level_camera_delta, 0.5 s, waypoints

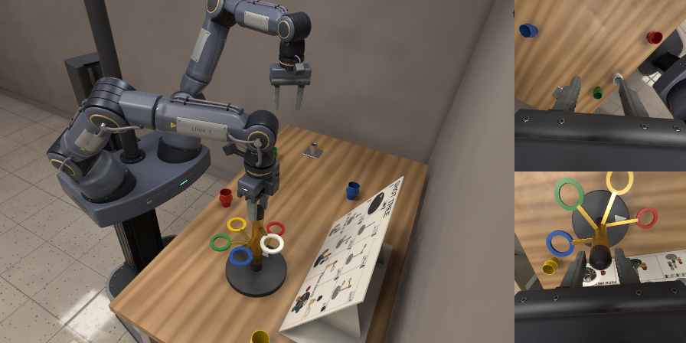R 15 575 590, -1 100 0, 53 0 85, 40. L 101 458 920, 0 100 0, -100 0 -7, 54. Base. Camera 816, 1 61 79, 100 -2 0

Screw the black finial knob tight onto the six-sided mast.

R500501499500487499492 L500500500 B500500500
